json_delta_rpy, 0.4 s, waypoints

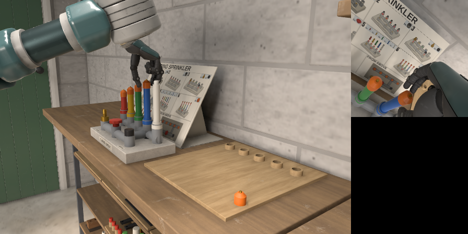R 350 -585 219, 2 -3 -100, 26 -97 3, 34, tips 15 22 124, 24 71 126, 6 71 125, -10 40 65, -22 39 57. Base. Camera -563 -398 322, 93 -29 -23, -30 -95 0

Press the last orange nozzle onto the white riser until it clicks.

{"arm": {"position": {"x": -3.7, "y": -3.1, "z": 32.8}, "thumb": {"thumb_x": -0.3, "thumb_y": -0.4, "thumb_z": 0.0}, "index": {"index_x": 0.5, "index_y": -0.3, "index_z": 0.0}, "middle": {"middle_x": 0.0, "middle_y": -0.3, "middle_z": 0.0}, "ring": {"ring_x": -0.1, "ring_y": 0.1, "ring_z": 0.6}, "little": {"little_x": 0.9, "little_y": 0.0, "little_z": 2.7}}, "base": {"forward": 0.0, "left": -0.1, "turn_left": 0.0}}
